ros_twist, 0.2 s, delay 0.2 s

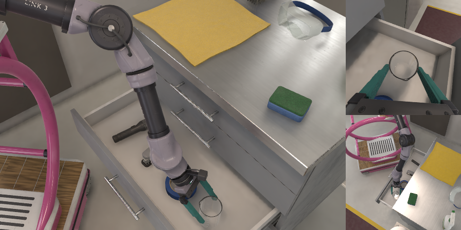R 54 -791 528, -26 -56 -79, -91 42 0, 80. Camera -442 -748 1582, 63 8 -77, 11 -99 -1

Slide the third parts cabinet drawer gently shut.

twist: {linear: {x: 0.018, y: 0.163, z: 0.104}, angular: {x: 0.06, y: -0.23, z: -0.04}}
gripper: {position: 0.040}
